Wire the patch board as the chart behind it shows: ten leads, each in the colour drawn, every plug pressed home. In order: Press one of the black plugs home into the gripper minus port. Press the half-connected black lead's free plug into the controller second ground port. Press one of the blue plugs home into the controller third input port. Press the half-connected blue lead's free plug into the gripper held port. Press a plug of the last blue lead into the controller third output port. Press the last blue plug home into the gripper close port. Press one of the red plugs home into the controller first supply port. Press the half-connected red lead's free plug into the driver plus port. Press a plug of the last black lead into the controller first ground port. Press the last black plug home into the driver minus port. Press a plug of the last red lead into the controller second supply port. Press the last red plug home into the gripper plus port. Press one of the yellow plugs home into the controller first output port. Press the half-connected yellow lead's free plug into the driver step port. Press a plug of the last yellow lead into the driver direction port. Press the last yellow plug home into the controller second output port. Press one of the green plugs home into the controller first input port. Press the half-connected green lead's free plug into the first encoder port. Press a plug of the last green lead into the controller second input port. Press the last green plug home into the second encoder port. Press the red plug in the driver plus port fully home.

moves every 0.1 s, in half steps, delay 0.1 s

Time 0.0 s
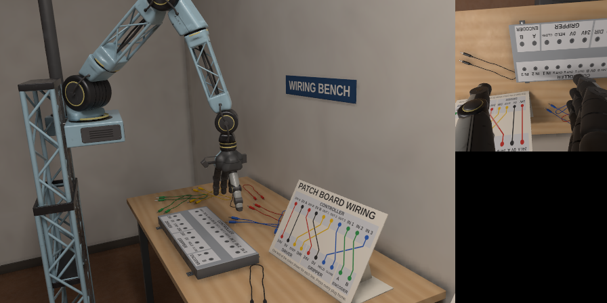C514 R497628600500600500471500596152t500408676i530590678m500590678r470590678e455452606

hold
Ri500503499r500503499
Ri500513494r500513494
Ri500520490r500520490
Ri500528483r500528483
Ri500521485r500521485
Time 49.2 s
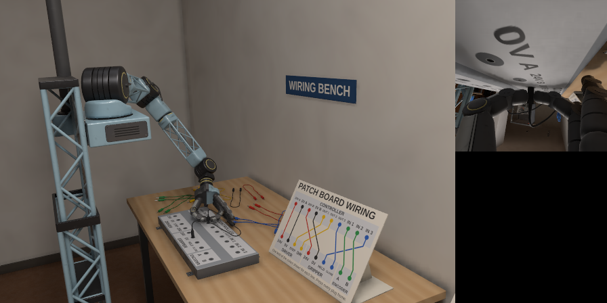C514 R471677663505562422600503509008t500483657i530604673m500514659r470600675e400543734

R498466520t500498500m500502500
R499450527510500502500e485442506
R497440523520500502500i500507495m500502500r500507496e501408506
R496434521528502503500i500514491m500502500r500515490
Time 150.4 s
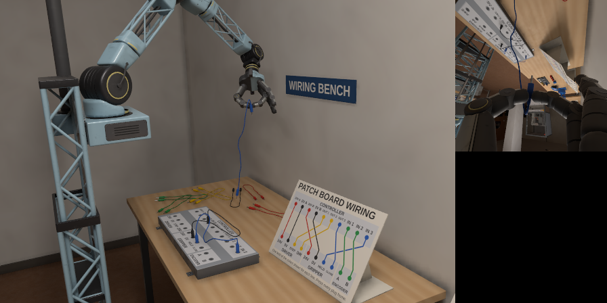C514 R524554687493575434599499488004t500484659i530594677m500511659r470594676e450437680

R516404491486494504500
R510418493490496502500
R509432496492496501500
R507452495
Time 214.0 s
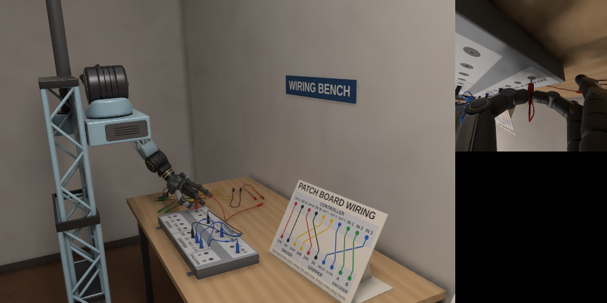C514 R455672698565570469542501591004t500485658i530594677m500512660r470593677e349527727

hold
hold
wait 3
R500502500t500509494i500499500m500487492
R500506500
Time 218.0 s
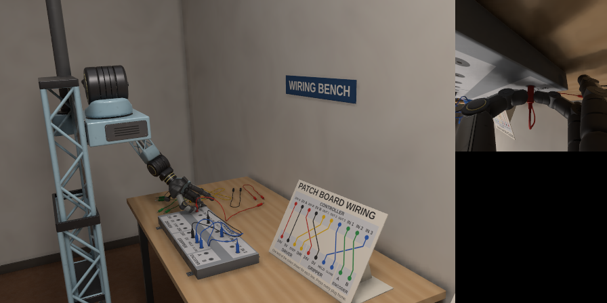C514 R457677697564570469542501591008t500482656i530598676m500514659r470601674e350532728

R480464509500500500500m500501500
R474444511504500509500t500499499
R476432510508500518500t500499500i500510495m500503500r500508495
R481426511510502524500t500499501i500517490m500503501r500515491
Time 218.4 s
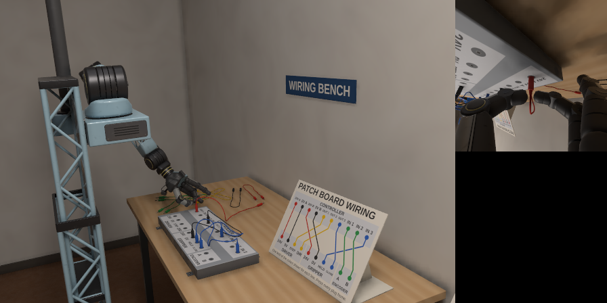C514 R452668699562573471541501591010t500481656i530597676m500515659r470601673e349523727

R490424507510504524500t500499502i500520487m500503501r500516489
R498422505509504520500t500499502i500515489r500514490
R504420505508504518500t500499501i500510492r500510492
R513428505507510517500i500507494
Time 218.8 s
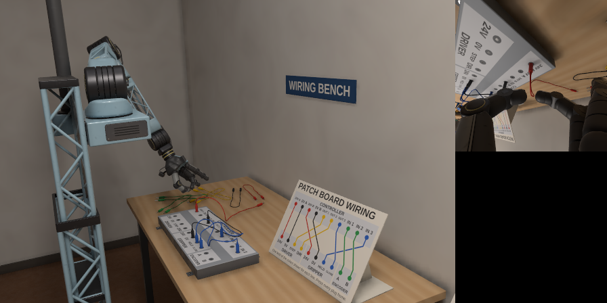C514 R450652701549584476542501591014t500480657i530618662m500518660r470620661e361496728

R528440510508518514500
R538448512507522512500i500503497r500502498
R541450513507524512500
R538464512510526513500
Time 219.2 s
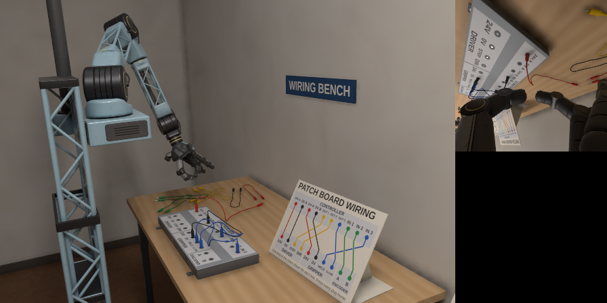C514 R456639703538589476553500585014t500480657i530624658m500518660r470623659e384473724

R538480512513526514500
R538490512513524514500
R536490513512524512500
R535490511514526511500
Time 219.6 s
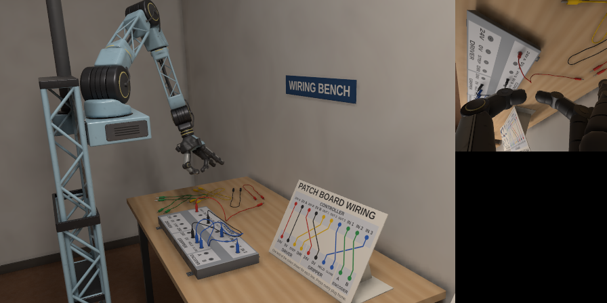C514 R464635706526594478567498574014t500480658i530624657m500518660r470623659e411460716

R538492512516526513500
R542494510519528514500
R542494512519528514500
R542494512518530512500
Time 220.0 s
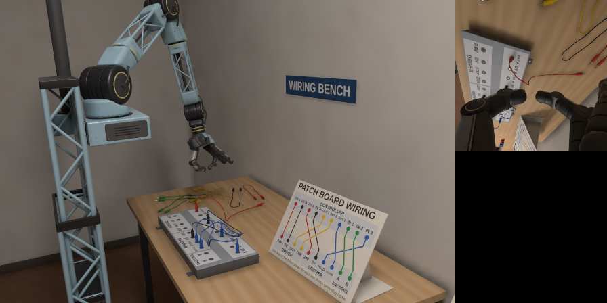C514 R472633708515598486581496559014t500480658i530624657m500518660r470623659e434454706

R543494514522532510500
R545496513524534509500
R549498513526534509500
R552498514527536508500
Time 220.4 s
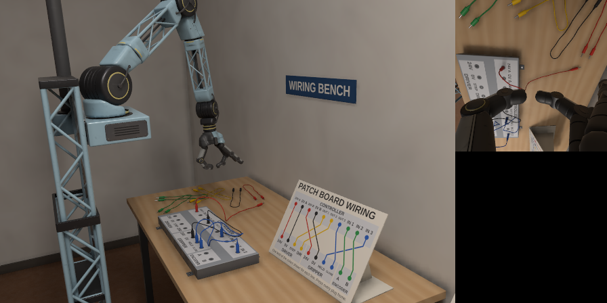C514 R482632712506600500594494535014t500480658i530624657m500518660r470623659e459452689

R557500517533540505500
R562502517535544505500
R567504519539548500500
R573506523544554496500
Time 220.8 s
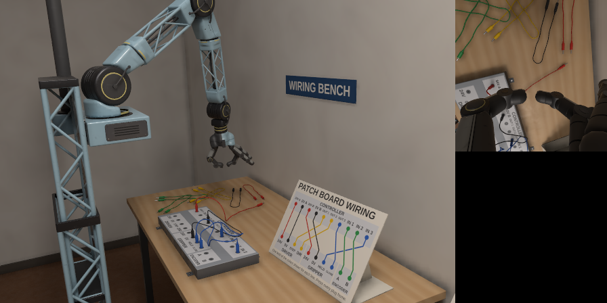C514 R494632715506598519599492507014t500480658i530624657m500518660r470623659e472453677

R576510524546558491500
R576516524544558485500e556550469
R575520526541556480500e540560502
R574524529540556476500e531572526
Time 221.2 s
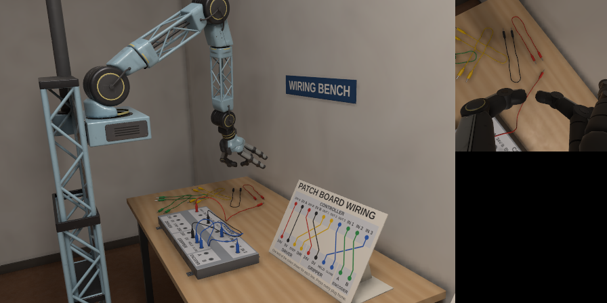C514 R510634721526587541593489464014t500480658i530624657m500518660r470623659e486460665

R569546524535552474500e513594566
R562576521526542475500e488614608
R544602520516528482500e486630604
R523618514508516488500
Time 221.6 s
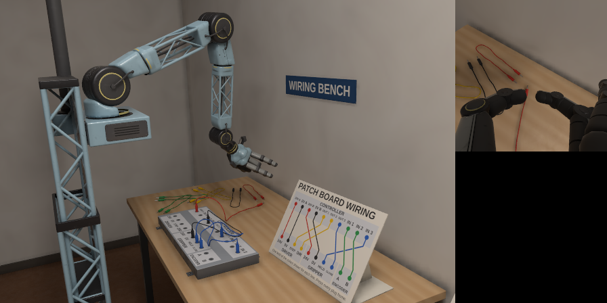C514 R526644726553572545574487433015t500480658i530624657m500518660r470623659e489478677

R512622502505508491500
R504620498502504495500
R499608503501502497500e502610525
R494590502501502497500e498594520
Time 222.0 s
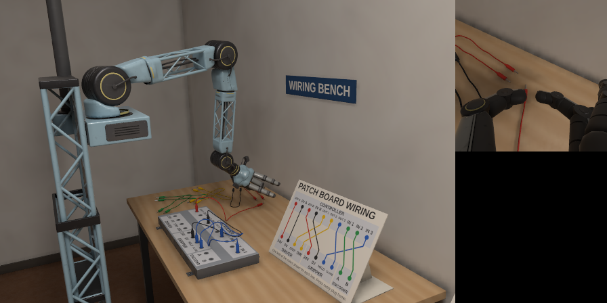C514 R529669727559568544569486429014t500480658i530624657m500518660r470623659e492505685

R496564500
R498540496
R499524498
hold
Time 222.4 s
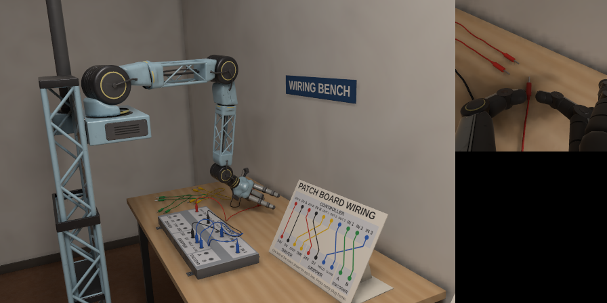C514 R529681728560567544568486428014t500480658i530624657m500518660r470623659e492520688

R497502499
hold
hold
hold
R503502501
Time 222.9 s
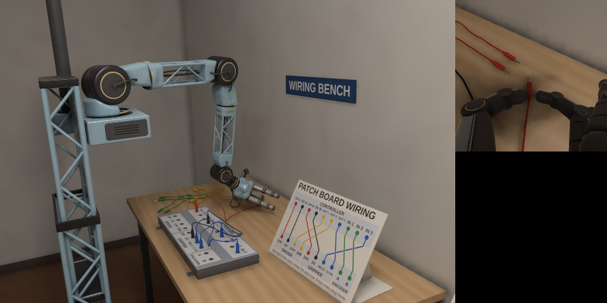C514 R529682728560567543568486428014t500480658i530624657m500518660r470623659e492521688

R506502504
R507504506500498500500
R507504506
R509506505500498500500
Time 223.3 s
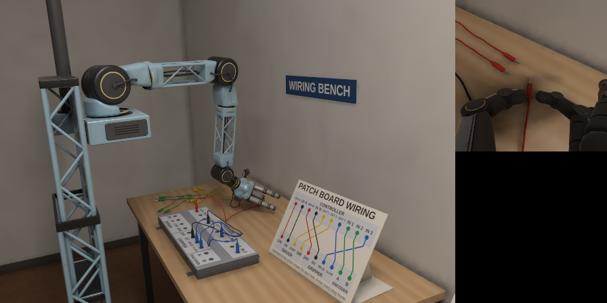C514 R530682729559568544569486429014t500480658i530624657m500518660r470623659e492521688

R509506505
R506508504
R503508503
R501510502
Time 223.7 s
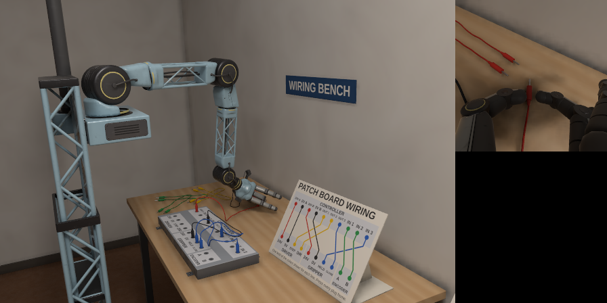C514 R531684729559568544569486429014t500480658i530624657m500518660r470623659e493523688

R500510500500498500500
R500512500
R499512498
R499512498
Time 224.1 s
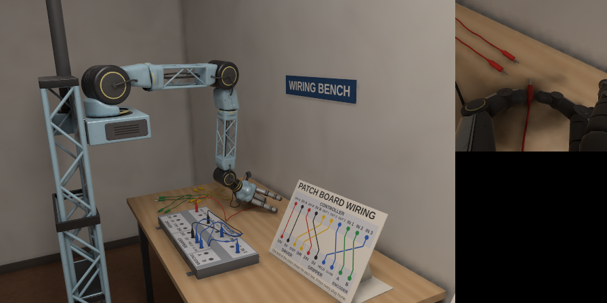C514 R532686730559568545570486430014t500480658i530624657m500518660r470623659e493525687

R500510500
R500500500
Rt500499501
hold
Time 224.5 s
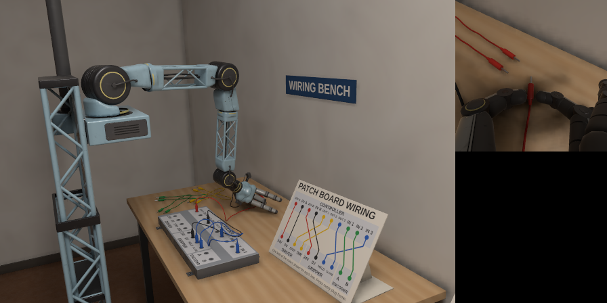C514 R531687730559568545570486430014t500480657i530624657m500518660r470623659e493526687

Rt500499501
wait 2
R500504500t500500501r500502498
R500506500t500501500m500498499
Rt500504499i500496504m500492497r500499500
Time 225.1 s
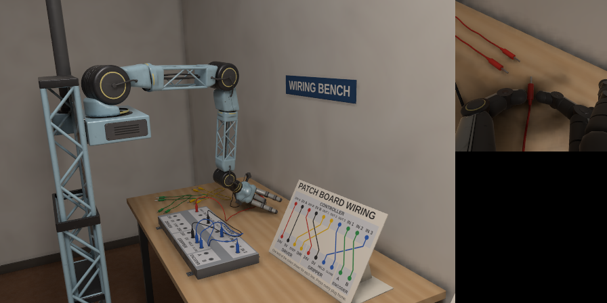C514 R531687730559567545570486430014t500480657i530624657m500518660r470622659e493526687

R502506499t500508496i500493506m500486493r500496503
Rt500511495i500493506m500483491r500493505
Rt500510495i500492506r500492506
R500506500t500511495i500492506m500486493r500492506
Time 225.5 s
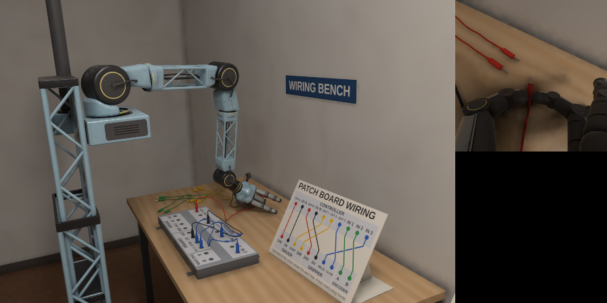C514 R531687729559568544570485430005t500483657i530617663m500512657r470617664e493526688

Rt500512494i500492506r500492506
R501498502i500492505m500485492
R501488502503500503500t500512494i500492505m500484491r500493505
R499472503i500492505m500483490
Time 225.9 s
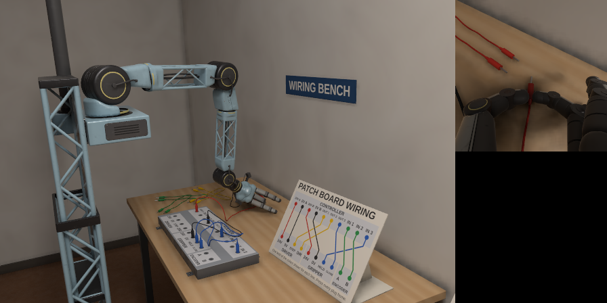C514 R532687729559568544570484430005t500484657i530608670m500512659r470612667e492526688

R500460500i500492505
R502454499t500510494m500485491r500501499
R500460500t500507496m500490495
R500476500t500505497m500492496r500503498
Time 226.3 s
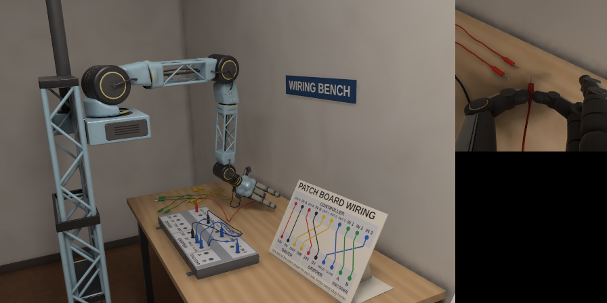C514 R531679729559568544570486430004t500484658i530600675m500512659r470604673e493519687

hold
hold
hold
R498478501t500507496i500500499m500489494r500504497
R498454501500498500500e497452497
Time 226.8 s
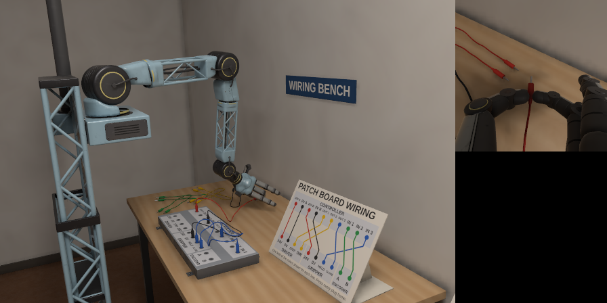C514 R531677729559568545570486430004t500484658i530599675m500512659r470604673e493516686

R497422499499494503500t500508495i500499500m500487493e494418492
R494400496498492505500i500496502m500489494
R491382495495488504500m500487493
R488378492493484505500t500511494i500497501m500484491
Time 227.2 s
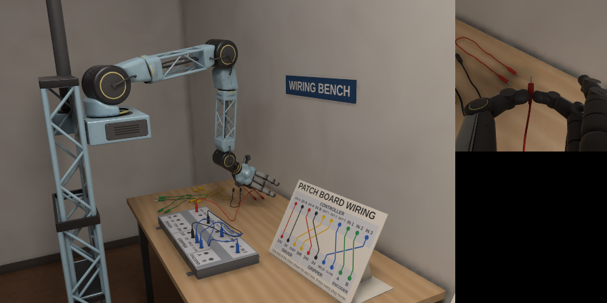C514 R530662729556569546572487432004t500484658i530597675m500512659r470602674e492500684

R478390490490470507500t500512492m500481488e486374452
R465410485483456507500t500514491m500479486
R453438477475446502500t500515490m500477484
R449464474468440496500t500516489m500476483
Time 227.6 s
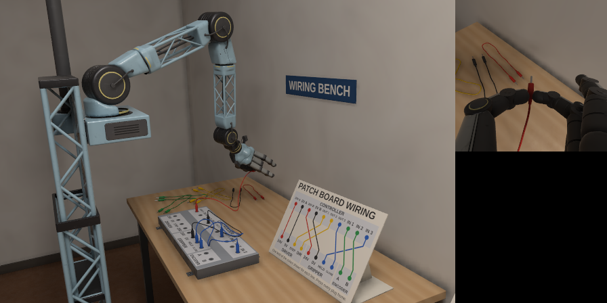C514 R525640727544574551585485449004t500484658i530594676m500512659r470602674e489475675

R446482476467438490500t500517489m500475483
R445488478469438485500
R444490476472440480500
R445490478474442476500
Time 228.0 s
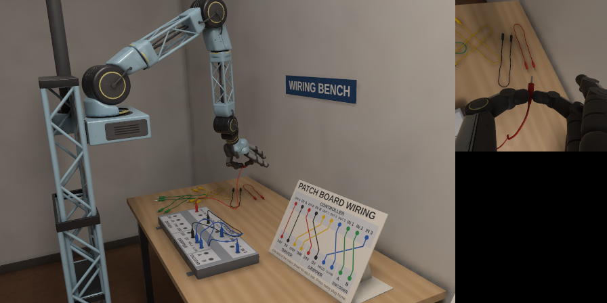C514 R514634722528583548596471494004t500484658i530594676m500512659r470602674e482463675

R445492478480444474500e434484559
R447496477482446473500
R447496477486446473500
R449494478489446474500
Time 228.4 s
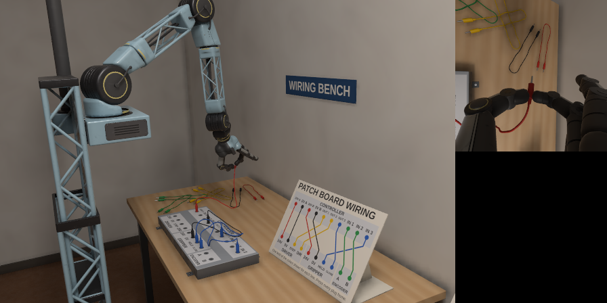C514 R502633717524586546582457538004t500484658i530594676m500512659r470601674e470460687

R449496478491448475500
R450498480492448477500
R451500482493448479500e464514537
R453500483493446483500e470512531
